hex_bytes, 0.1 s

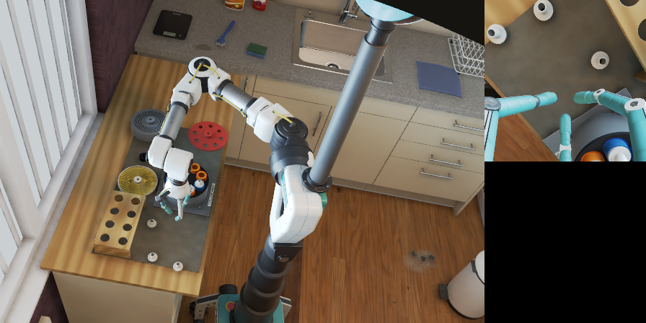R -19 1498 966, 0 100 1, -30 -1 95, 27, tips 0 -20 199, 17 10 200, -17 10 200. Base. Camera 1610, 11 77 63, 99 -14 0

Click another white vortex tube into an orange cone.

8CA73A850800800800D8A800800800800800800800800800800800800
